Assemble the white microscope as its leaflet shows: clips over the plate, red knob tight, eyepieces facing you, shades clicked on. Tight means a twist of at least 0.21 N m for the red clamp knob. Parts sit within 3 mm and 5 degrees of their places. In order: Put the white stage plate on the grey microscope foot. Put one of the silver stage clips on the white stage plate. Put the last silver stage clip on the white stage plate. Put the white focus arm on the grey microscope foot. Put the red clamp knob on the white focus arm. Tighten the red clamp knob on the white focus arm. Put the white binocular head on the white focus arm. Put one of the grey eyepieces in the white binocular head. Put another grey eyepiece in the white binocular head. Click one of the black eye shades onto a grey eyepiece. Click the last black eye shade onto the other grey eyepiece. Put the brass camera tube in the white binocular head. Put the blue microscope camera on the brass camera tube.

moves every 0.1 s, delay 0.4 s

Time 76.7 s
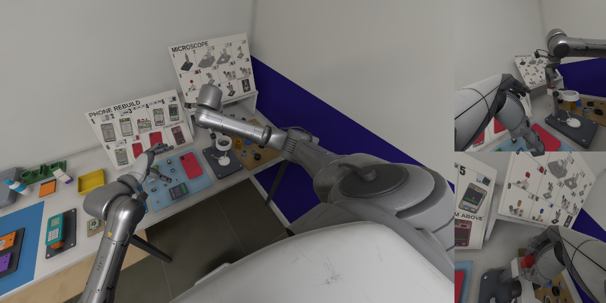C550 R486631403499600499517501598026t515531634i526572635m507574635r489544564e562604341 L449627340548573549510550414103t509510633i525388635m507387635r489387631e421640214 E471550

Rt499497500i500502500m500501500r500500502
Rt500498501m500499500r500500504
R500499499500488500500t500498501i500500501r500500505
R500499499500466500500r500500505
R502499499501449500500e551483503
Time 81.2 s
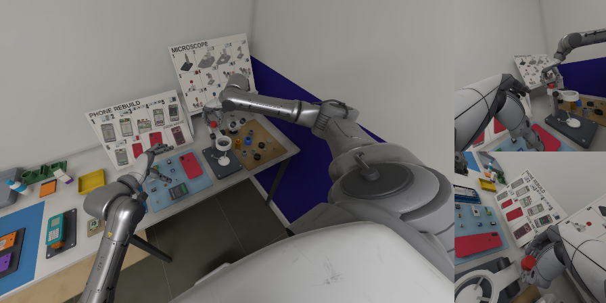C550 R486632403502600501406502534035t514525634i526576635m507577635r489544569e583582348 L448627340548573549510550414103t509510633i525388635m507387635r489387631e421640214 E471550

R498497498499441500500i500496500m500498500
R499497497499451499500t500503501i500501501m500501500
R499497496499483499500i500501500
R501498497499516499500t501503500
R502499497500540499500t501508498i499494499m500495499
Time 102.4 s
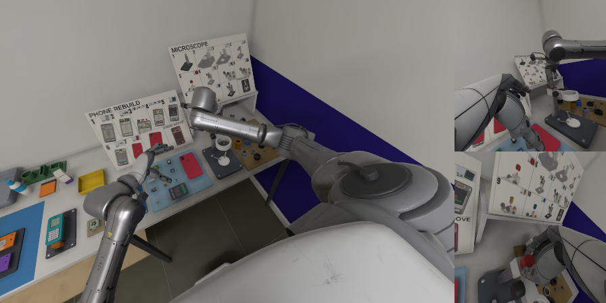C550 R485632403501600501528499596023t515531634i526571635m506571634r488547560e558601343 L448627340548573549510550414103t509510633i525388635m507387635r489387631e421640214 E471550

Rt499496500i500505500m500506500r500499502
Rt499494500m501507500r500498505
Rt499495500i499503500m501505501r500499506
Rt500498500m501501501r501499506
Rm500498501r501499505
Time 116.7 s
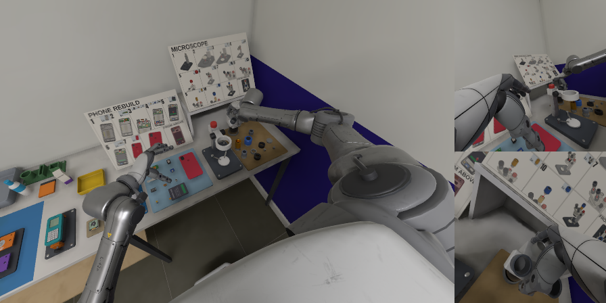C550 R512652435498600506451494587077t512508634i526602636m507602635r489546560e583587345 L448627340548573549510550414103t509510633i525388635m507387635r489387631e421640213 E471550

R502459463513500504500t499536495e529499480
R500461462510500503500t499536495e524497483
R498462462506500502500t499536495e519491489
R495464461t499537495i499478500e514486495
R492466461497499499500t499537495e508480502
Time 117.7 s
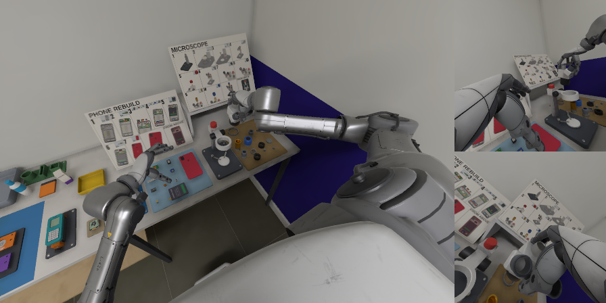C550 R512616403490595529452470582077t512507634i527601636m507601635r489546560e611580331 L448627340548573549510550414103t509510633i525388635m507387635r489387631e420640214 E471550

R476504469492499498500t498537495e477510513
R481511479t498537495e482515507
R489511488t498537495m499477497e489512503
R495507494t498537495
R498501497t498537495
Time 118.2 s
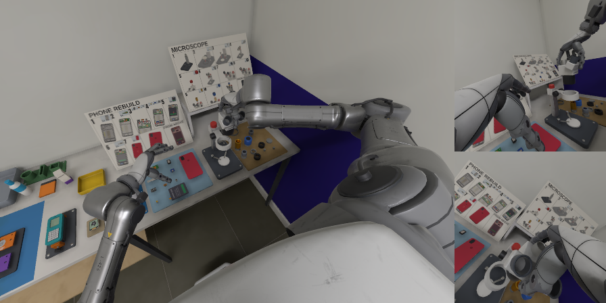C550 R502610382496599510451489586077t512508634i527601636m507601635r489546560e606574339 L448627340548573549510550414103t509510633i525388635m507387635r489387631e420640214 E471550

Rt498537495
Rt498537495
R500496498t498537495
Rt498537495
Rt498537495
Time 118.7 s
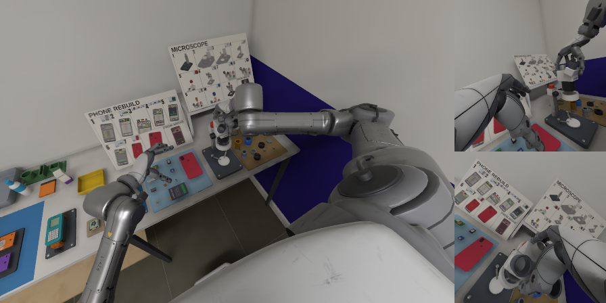C550 R498615378496600507450492586077t512508634i527601636m507601635r489546560e601579340 L448627340547573549510550414103t509510633i525388635m507387635r489387631e421640214 E471550

Rt498537495
Rt498537495
Rt498537495
R499497498t498537495
Rt498537495
Rt498537495
Rt498537495
Rt498537495
Rt498537495
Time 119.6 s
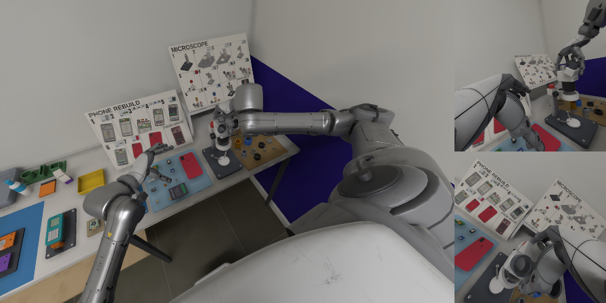C550 R498615378496600507450492586077t512508634i527601636m507601635r489546560e601579340 L448627340548573549510550414103t509510633i525388635m507387635r489387631e421640214 E471550

R500498498t498537495
R500500498501501499500t498537495
R500502498t498537495
R499502498501501499500t498537495
R499502498t498537495
R500502498501500499500t498537495
R500502498t498537495
R500502498t498537495
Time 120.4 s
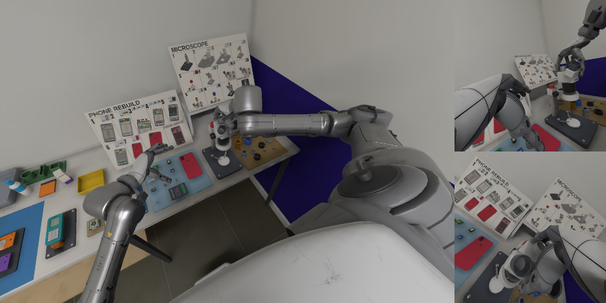C550 R499617378497600508451492587077t512508634i527601636m508601635r489546560e600580340 L448627340548573549510550414103t509510633i525388635m507387635r489387631e421640214 E471550

R499502497t498537495
R500502498t498537495
R500502498t498537495
R500502498t498537495
R500502498t498537495
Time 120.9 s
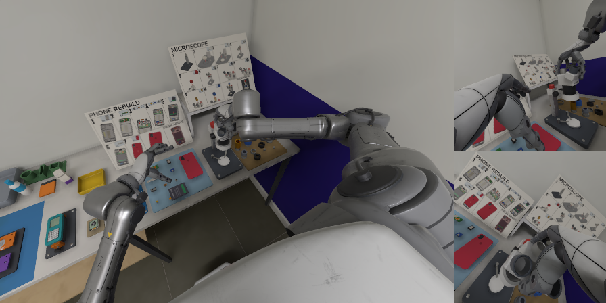C550 R499620378498600509451491587077t512508634i527601636m508601635r489546560e600582339 L448627340548573549510550414103t509510633i525388635m507387635r489387631e421640214 E471550

R500502498t498537495
R499502498t498537495
R499503498t498537495
R499502498t498537495i498479500
R500502497t498537495
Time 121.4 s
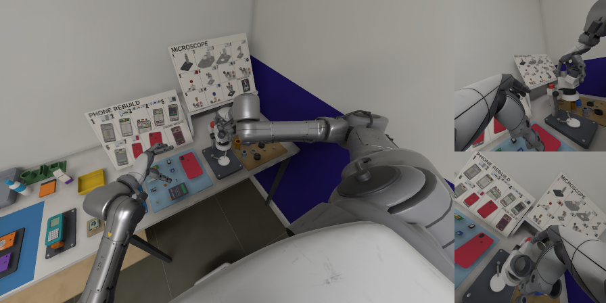C550 R499623378498600509451491587077t512508634i527601636m508601635r489546560e600584338 L448627340548573549510550414103t509510633i525388635m507387635r489387631e421640214 E471550

R500502498t498537495
R500502498t497537495
R500502498t497537495
R500502498t497537495
R500502498t497537495
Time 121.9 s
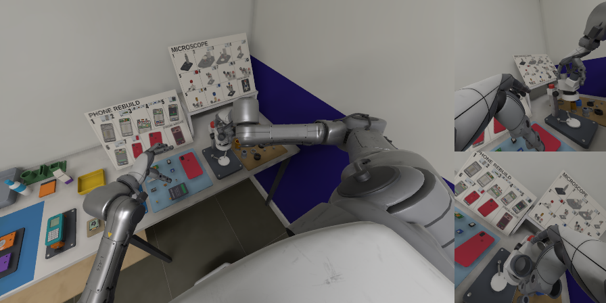C550 R499626378498600509451491587077t512508634i527601636m507601635r489546560e600585337 L448627340548573549510550414103t509510633i525388635m507387635r489387631e421640214 E471550

R499502498t497537495
R499502498t497537495
R500501498t497537495
R500500498t497537495
Rt497536495
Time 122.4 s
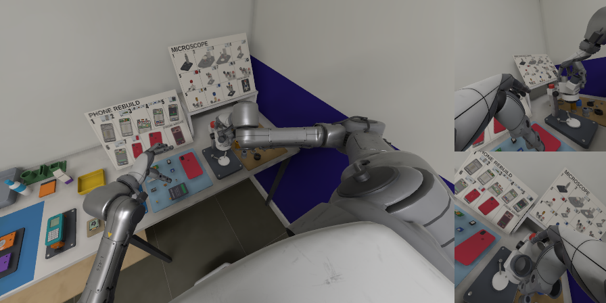C550 R499629378498600509451491587077t512508634i526601636m507601635r489546560e600587336 L448627340548573549510550414103t509510633i525388635m507387635r489387631e421640214 E471550

Rt497536495
R500500498t497536495
R500502498t497527497i499484501m500482498
R500501498t499509500i500494501m500494500
R500500498t500499500i500501500m500500501
Rt500499500m500501500
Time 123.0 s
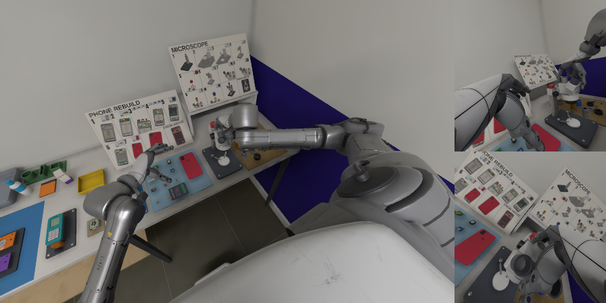C550 R498630379498600509451491587077t512508633i526601635m507601635r489546560e600588336 L448627340548573549510550414103t509510633i525388635m507387635r489387631e421640214 E471550

Rt500499500
Ri500500501
Rt500497500i500502500m500502500
Rt499492500i499504501m499506500r500499503
Rt498486500i499508499m499511500r500499506
Rt498487500m499507500r500499506
Ri499503499r500499506
Rr500499505
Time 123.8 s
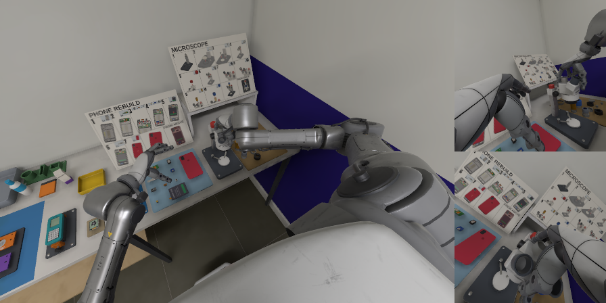C550 R499630379498600509451491587083t511505633i527606635m508604635r489546560e600588336 L448627340548573549510550414103t509510633i525388635m507387635r489387631e421640214 E471550

R500498498i499500500r500499504
Ri499499500
Ri499498501m500499500
hold
R500494499i500499501
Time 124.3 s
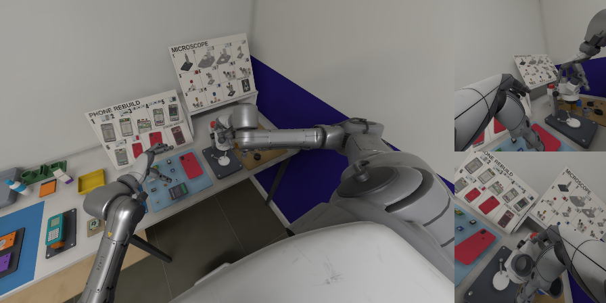C550 R499630379498600509451491587104t509490633i526615634m507613636r489544569e600588336 L448627340548573549510550414103t509510633i525388635m507387635r489387631e421640214 E471550

R500488498i500498501
R500479498e500487507
R500472498i501499500e500482509
R499468499i501500500
R501468499t500503501i500498501m500499500
R509471502t501507501i500495501m500495500
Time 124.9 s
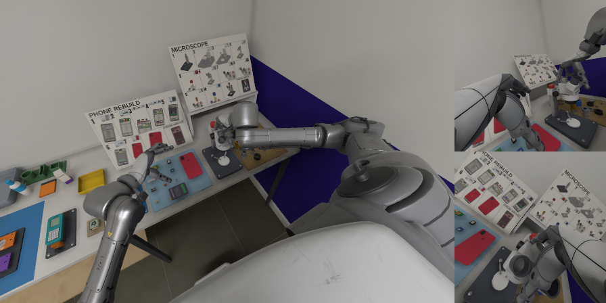C550 R499628379498600509451491587104t509490633i525613635m507612635r489544571e600587337 L448627340548573549510550414103t509510633i525388635m507387635r489387631e421640214 E471550

R519476504501499500500t502510501i500491501m500492500
R532488508505496500500t502511500i500492500m500490500
R542501511508494499500t501509499i500497498m500489500
R545515512510493498500t501508500m500489500
R541525512511492498500t501509500i500498499m500489500
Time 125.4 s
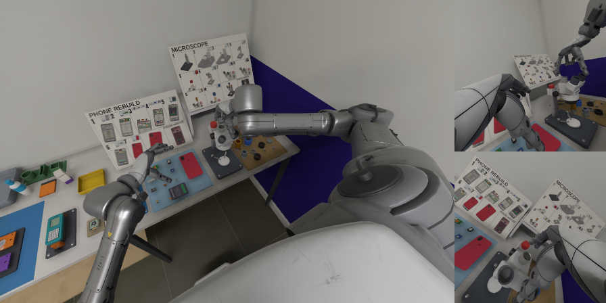C550 R500614379498600509451491587100t509493634i525609636m507611635r489544571e602578340 L448627340548573549510550414103t509510633i525388635m507387635r489387631e421640214 E471550

R534534511510490497500t502510500i500494500m500489500
R527539510508490496500t502510500i500490500m500489500e517505479
R520545509505489495500t502509500i500490500m500489500
R512548507503488494500t500502500i500490500m500495500
R504550505501487493500t500502500i500490500m500496500
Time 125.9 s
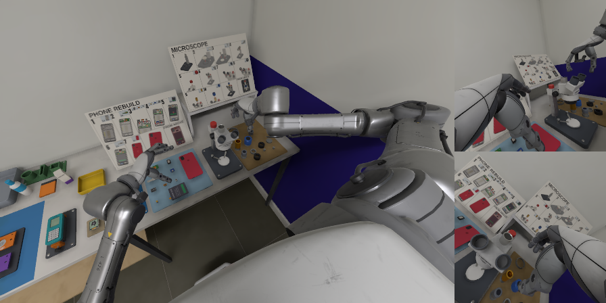C550 R519616386498597522442481579072t512508634i525600636m507594635r489544571e619569328 L448627340548573549510551414103t509510633i525388635m507387635r489387631e420640214 E471550

R497549503499486493500t500502500i500495500
R492547501498486493500i500495500
R489544500499487494500t500502500m500498500
R490536499500491496500t500509499i500494499m500496499r500500498
R492526498500495498500t500500499i500499500m501500500r500500501
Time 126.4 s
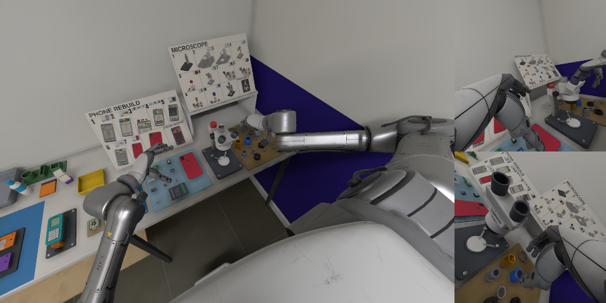C550 R528640391502595530425482564048t513518634i525584636m506581635r489544571e623575322 L448627340547573549510550414103t509510633i525388635m507387635r489387631e420640214 E471550

R496516497t500499500i500501500m500502500r500500501
R498508498
R500502499501500500500t500499501
hold
hold
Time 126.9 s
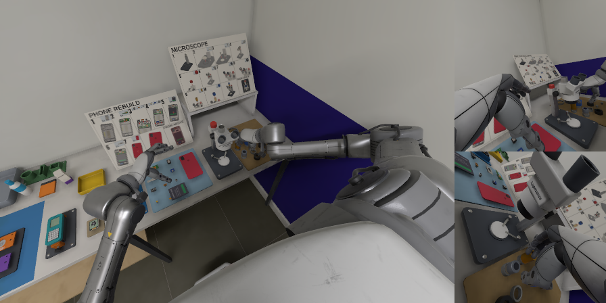C550 R525661392505596529413490548036t514525634i525577635m507577635r489544570e616584325 L448627340547573549510550414103t509510633i525388635m507387635r489387631e420640214 E471550

hold
R499503498
R499508498t500503500i500498500m500498500
R499513499t501506500i500494500m500495500
R500514499t501506500
R499513499t501505500i500494500m500495500
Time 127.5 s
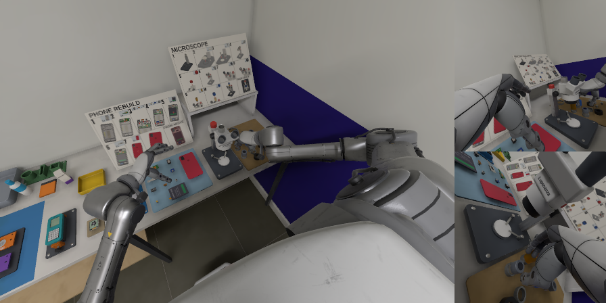C550 R524663392505595530413490548042t514522634i525580636m506580635r489544572e615587325 L448627340548573549510550414103t509510633i525388635m507387635r489387631e420640214 E471550

R500511499t501505500i500494500m500495500
Rt501505500i500494500m500495500
R500502498t500500499i500494500m500495500
Rt500501500i500499500m500499500
Rt501510497i500496498m500497498r500500499
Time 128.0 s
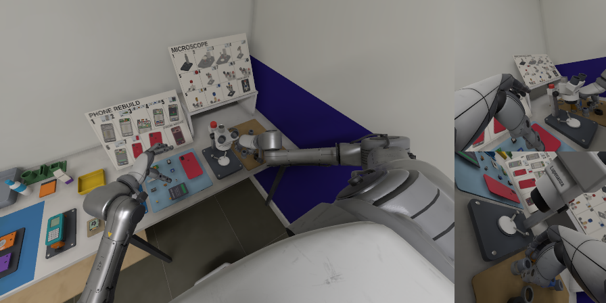C550 R524670392505595530413490548030t515528634i525574636m506575635r489544572e613592323 L448627340547573549510550414103t509510633i525388635m507387635r489387631e420640214 E471550

Rt502520495i499493497m500494497r500500497
Rt502524493i499490497m500491496
R499498499t502522493i498490497r500500497
Rt502521494r500500497
R499497499t502521494r500500497
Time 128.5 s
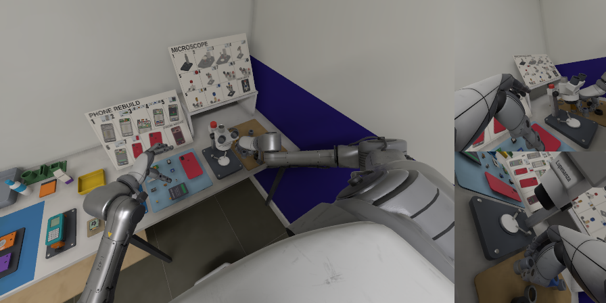C550 R524672392505595530413490548025t515529634i526569636m506571635r489544571e613593323 L448627340548573549510550414103t509510633i525388635m507387635r489387631e420640214 E471550

R499494499t502521494r500500497
R499490499t502521494r500500497
R499484499t502521494r500501497e503488506
R499479500501501501500t502521494r500501497e504485506
R500471503502504502500t502521494e506486503
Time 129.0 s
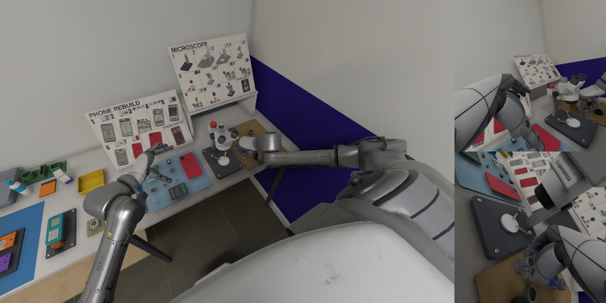C550 R524672392505595530413490548022t515531634i526569635m507570635r489544566e612593323 L448627340548573549510550414103t509510633i525388635m507387635r489387631e420640214 E471550

R500463505502507504500t502521494r500501498e507490499
R501459506504511505500t502521493e507497495
R500459507506515507500t502521493r500501499e504505492
R499460506506517508500t502521493r499501499
R498459505506517508500t502521493
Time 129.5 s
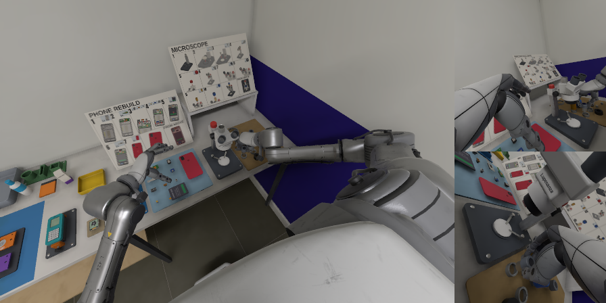C550 R524663392505595531414488550022t515531634i526569635m507570635r489545562e615587324 L448627340548573549510550414103t509510633i525388635m507387635r489387631e420640214 E471550

R497458503507516507500t502520494i498489497m500490497
R496456501507517507500t502520494
R493454499506517507500t502520493
R492452496506516507500t502520493m499490496
R489452490506515507500t502521493e484511509
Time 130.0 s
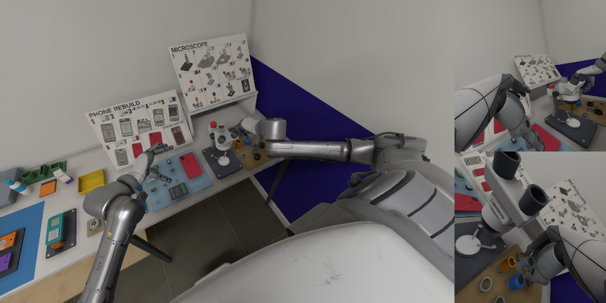C550 R523642397501593537431474568022t515531634i526569635m507571635r489546560e618588321 L448627340548573549510550414103t509510633i525388635m507387635r489387631e420640214 E471550

R487454484506515506500t502521493e479512512
R484458478506514506500t502521493e473516514
R481464471505513505500t501521493e467520514
R479473464504512505500t501521493e461525513
R477480460504511504500t501521493e455527511
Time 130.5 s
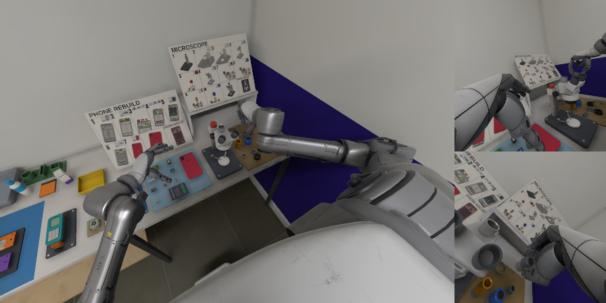C550 R520619396501589546457458580022t515531634i525569636m506570635r488546560e613594321 L448627340548573549510550414103t509510633i525388635m507387635r489387631e420640214 E471550

R476490457503510504500t501521493e452530508
R476498456503509503500t501520493e447536498
R476507457502507502500t501520493e447544484
R478513461501505501500t501520493e451545472
R482516472t501521494e464537469
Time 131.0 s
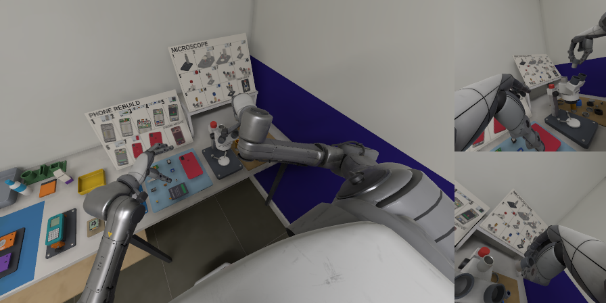C550 R512602381503584553481448583022t515531634i525569636m506570635r488546560e597605327 L448627340547573549510550414103t509510633i525388635m507387635r489387631e420640214 E471550

R486516483500501500500t501521494e477528472
R492512492t501521494e488517479
R497507497t501521494e493511486
R499503500t501521493
Rt501521493
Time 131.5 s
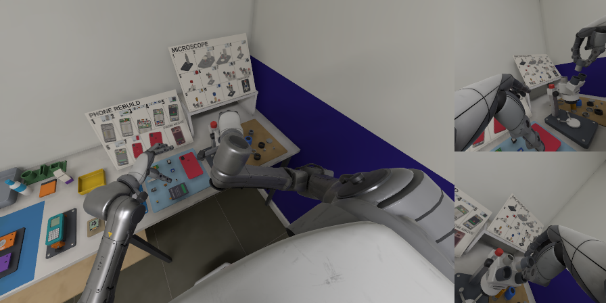C550 R502606363505583556492444583022t515531634i525569636m506570635r488546560e575624318 L448627340548573549510550414103t509510633i525388635m507387635r489387631e421640215 E471550

R500499499t501521493
Rt501521493
Rt500520493
Rt500520493
Rt500520494
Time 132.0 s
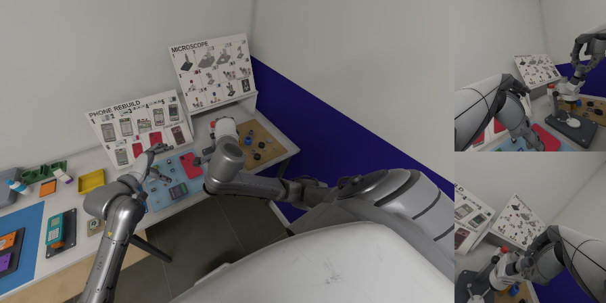C550 R499609361505583556492445583022t515531634i525569636m506570635r488546560e571630311 L448627340548573549510550414103t509510633i525388635m507387635r489387631e421640215 E471550

Rt500521494
Rt500521494m500491497
R501499499t500521494
Rt500521493
Rt500521493
Rt500521493
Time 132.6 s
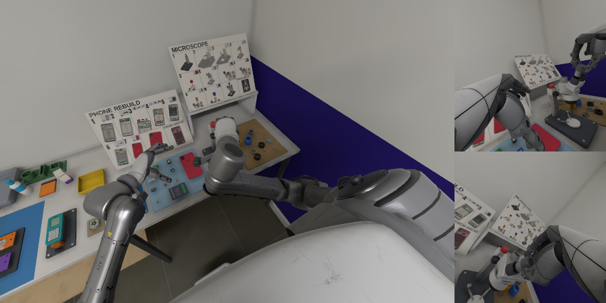C550 R499609361505583556492445583022t515531634i525569636m506570635r488546560e571630311 L448627340548573549510550414103t509510633i525388635m507387635r489387631e421640215 E471550

Rt500520493i499489496m500491496
R500500499500500501500t500520493
R500502499500499503500t500520493e503505490
R501504499500499503500t500521494e503507485
R500504499501499502500t500521494m500492497e502507485
R499504500501499501500t500521494i498490497e501505490
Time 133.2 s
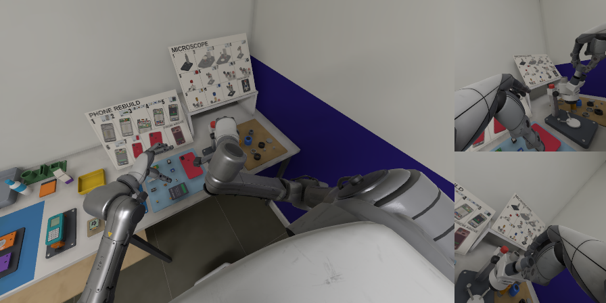C550 R499609361505583556492445583022t515531634i526568635m506570635r488546560e572629311 L448627340548573549510550414103t509510633i525388635m507387635r489387631e421640215 E471550

R499504502t500521494e501503495
R499504502t500521493
R499504501t500521494
R499503501t500521494
R499503501t500521494
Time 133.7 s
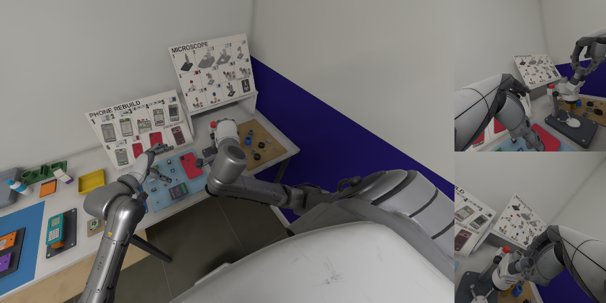C550 R499612362501583556493444583022t515531634i526568635m507570635r488546560e573632306 L448627340548573549510550414103t509510633i525388635m507387635r489387631e421640215 E471550

R499504501t500521494
R499504501t500521493
R499504501t500521493
R499503501t500521494
R499502500t500521494
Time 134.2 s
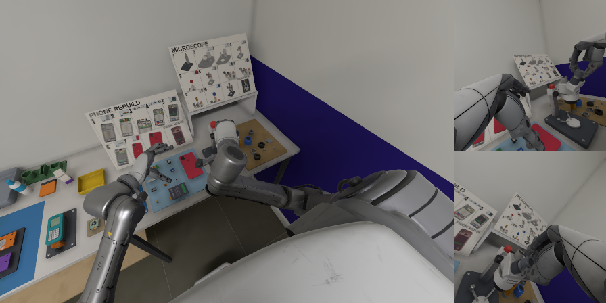C550 R498614363501583556493444583022t515531634i526568635m507570635r488546560e573633305 L448627340548573549510550414103t509510633i525388635m507387635r489387631e421640215 E471550

Rt500521494
Rt500521494
Rt500520494
Rt500520494m500491497
Rt500510497i499495498m500495498
Rt500501500i500500501m500499500
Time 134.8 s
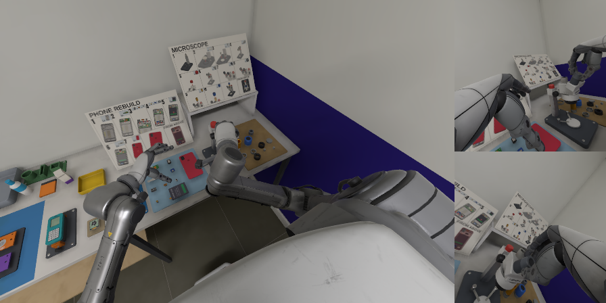C550 R498616364501583556493444582022t515531634i526568635m507570635r488546560e574633304 L448627340548573549510551414103t509510633i525388635m507387635r489387631e421640215 E471550

R500499499t500499500i500501500m500501500
hold
Rt500499500i500501500m500501500
Ri500501500
Rt499495500i500505500m500505500r500500501
Rt499493500i500507500m500506500r500498505
Rt499495500r501497507
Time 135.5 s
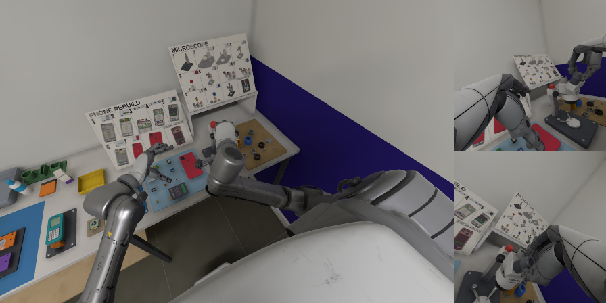C550 R498616364501583556493444583026t515529634i526570636m507572635r488546560e574633304 L448627340548573549510550414103t509510633i525388635m507387635r489387631e421640215 E471550

Rt500498500i500503500m500501500r501497507
Rr501499506
R501497497t500501500r500500504
R502493495
R504486494t500499500i500502500m500502500r500500501
R507479493r500500501
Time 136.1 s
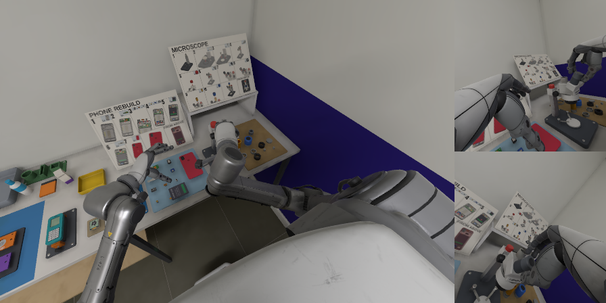C550 R498616364501583556493444583039t514523634i526578636m507578635r489543567e574633304 L448627340548573549510550414103t509510633i525388635m507387635r489387631e421640215 E471550

R512476501499498499500m500502500e495500502
R518477516498495497500e506495507
R523482530497492495500e523486516
R526489538497488493500e540476520
R526497542496485492500e549471517
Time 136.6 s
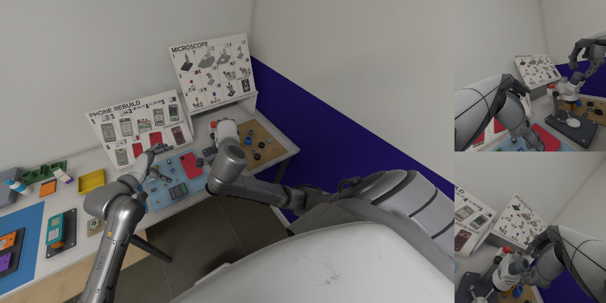C550 R500611363501583556493444582040t514523634i526579636m507579635r489543571e573633305 L448627340548573549510550414103t509510633i525388635m507387635r489387631e421640215 E471550

R526504543496484491500e550468513
R524509543496485491500e547467510
R523514542496485492500
R521518540496485492500
R521522539496486492500
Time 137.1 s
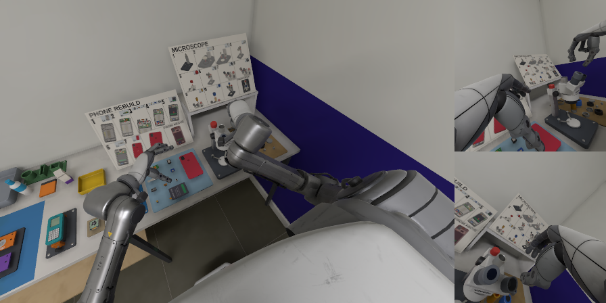C550 R510605378500586551473451583041t514522634i526580636m507580635r489543571e586624312 L448627340548573549510550414103t509510633i525388635m507387635r489387631e421640214 E471550

R520525538496486493500
R518529536496487493500
R517531534497487493500
R516534533497487493500
R516536531497488494500
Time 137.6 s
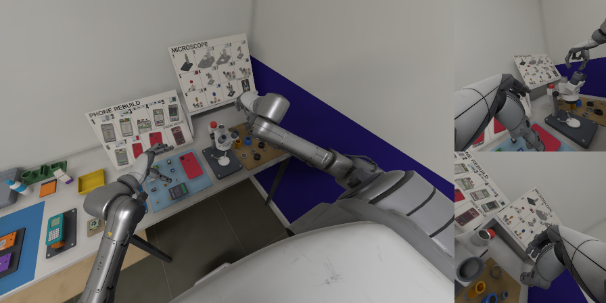C550 R521613399502590544445464576041t514522634i526580636m507580635r489543571e605608317 L448627340548573549510550414103t509510633i525388635m507387635r489387631e420640214 E471550

R515538528496489494500
R513540525497490494500
R512541523497490494500
R510544520497491495500
R509544516498493496500
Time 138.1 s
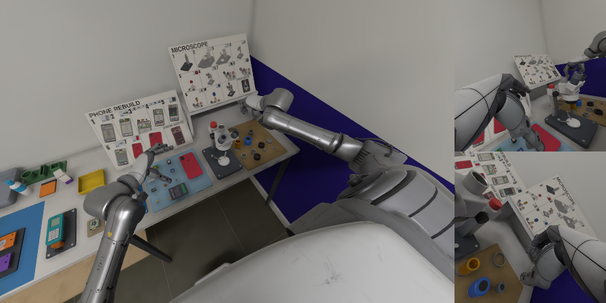C550 R529630417504592539425477562041t514522634i526580636m507580635r489543571e610596323 L448627340547573549510550414103t509510633i525388635m507387635r489387631e420640214 E471550

R506540511499495497500
R504532505500497498500
R502521502
R501513499
R500505499
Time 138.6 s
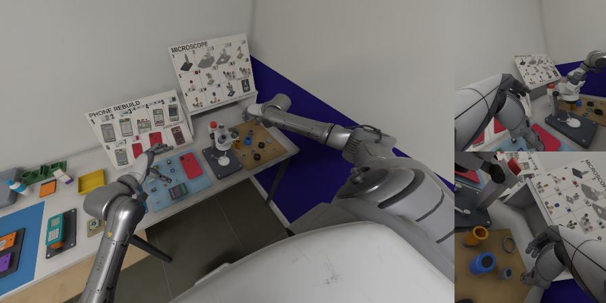C550 R535652429507594534414488550041t514522634i526580636m507580635r489543571e604592331 L448627340547573549510550414103t509510633i525388635m507387635r489387631e420640214 E471550

R500501498
R500499498500500500500
hold
hold
hold
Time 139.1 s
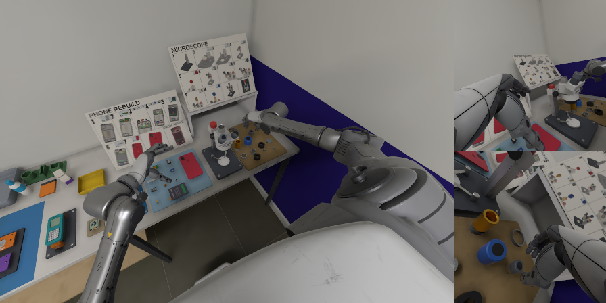C550 R536663431508594534413490548041t514522634i526580636m507580635r489543571e600595332 L448627340547573549510550414103t509510633i525388635m507387635r489387631e420640214 E471550

hold
R499498499
hold
hold
R499498498
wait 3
R500499499
R500503499
R500508498t500503500i500497500m500498500
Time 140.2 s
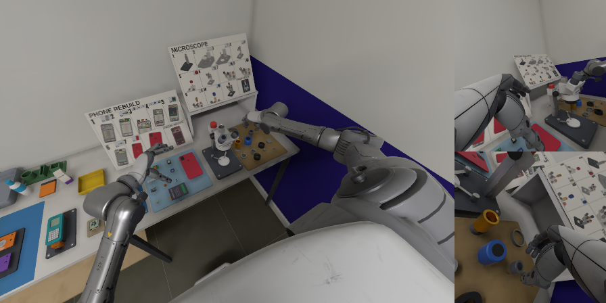C550 R536663431508594534413490548041t514522634i526580636m507580635r489543571e600595332 L448627340548573549510550414103t509510633i525388635m507387635r489387631e420640214 E471550

R499513498t501506500i500494500m500495500
R499515498t501506500i500494500m500495500
R499513499t501505500i500494500m500495500
R500510499t501505500i500494500m500495500
R500505498i500494500m500495500
R500501498t500499500i500494500m500499500
